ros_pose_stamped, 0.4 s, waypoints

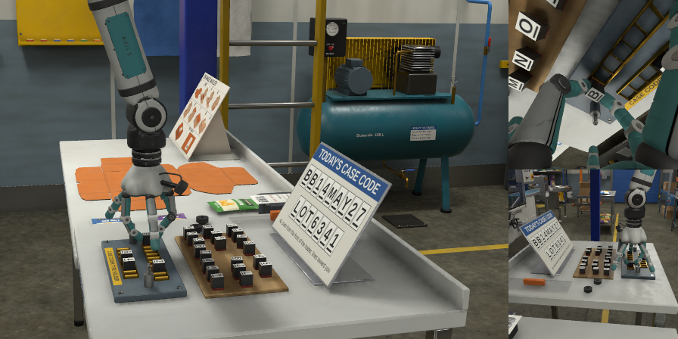R 517 32 38, 0 0 -100, -92 40 0, 86, tips 0 -18 147, 111 -36 130, 10 14 147, -69 95 129, -111 -36 130. Base. Camera 178 -1453 563, 35 90 -25, 93 -35 2
pose: {position: {x: 0.5172, y: 0.0316, z: 0.0377}, orientation: {x: -0.548, y: 0.836, z: 0.001, w: 0.000}}
gripper: {position: 0.0859}
thumb: {thumb_x: 0.0000, thumb_y: -0.0185, thumb_z: 0.1467}
index: {index_x: 0.1109, index_y: -0.0360, index_z: 0.1297}
middle: {middle_x: 0.0096, middle_y: 0.0137, middle_z: 0.1465}
ring: {ring_x: -0.0692, ring_y: 0.0952, ring_z: 0.1294}
little: {little_x: -0.1109, little_y: -0.0360, little_z: 0.1297}
base: {forward: 0.0000, left: 0.0000, turn_left: 0.000}

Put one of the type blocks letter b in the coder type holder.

pose: {position: {x: 0.5174, y: 0.0315, z: 0.0328}, orientation: {x: -0.548, y: 0.836, z: 0.001, w: 0.000}}
gripper: {position: 0.0711}
thumb: {thumb_x: 0.0000, thumb_y: -0.0128, thumb_z: 0.1442}
index: {index_x: 0.1123, index_y: -0.0370, index_z: 0.1291}
middle: {middle_x: 0.0067, middle_y: 0.0058, middle_z: 0.1424}
ring: {ring_x: -0.0691, ring_y: 0.0948, ring_z: 0.1293}
little: {little_x: -0.1123, little_y: -0.0370, little_z: 0.1291}
